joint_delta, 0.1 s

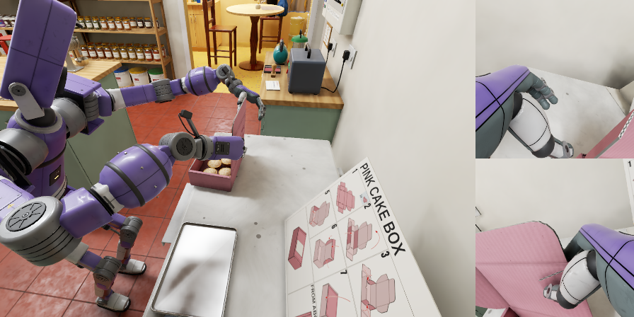R joints 129 28 -86 87 67 -35 94, 662 85 168, 6 82 -57, 100 -5 4, 3, tips 14 30 123, 19 49 124, 2 47 125, -12 47 121. L joints 107 55 -49 58 111 -62 19, 684 331 135, 10 -81 -58, -99 -14 2, 63, tips 15 -8 125, 21 -86 126, 4 -85 126, -12 -86 122. Torso joints 292. Base. Camera 751 -504 593, -11 77 -63, 99 14 0

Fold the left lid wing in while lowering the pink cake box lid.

R500500500498502500498497t499528489i500484492m503489494r500496498 L526448505428513439433492t500495500i500504500m500505500r500505500 B500500500
